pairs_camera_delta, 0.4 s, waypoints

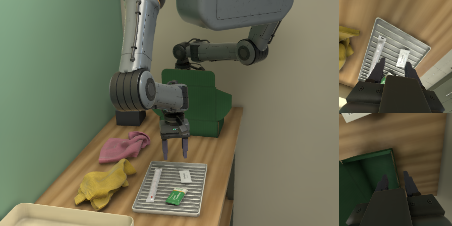R 63 -77 1874, 3 92 39, 28 -38 88, 44. L 19 142 1424, 3 92 39, 99 -7 10, 56. Base. Camera 778, -3 -92 -39

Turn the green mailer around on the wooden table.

R: position x=+2 y=+3 z=+4 rotation rx=+0.0 ry=-0.5 rz=-0.8 | L: position x=+35 y=+17 z=-8 rotation rx=+0.0 ry=+2.8 rz=+1.1
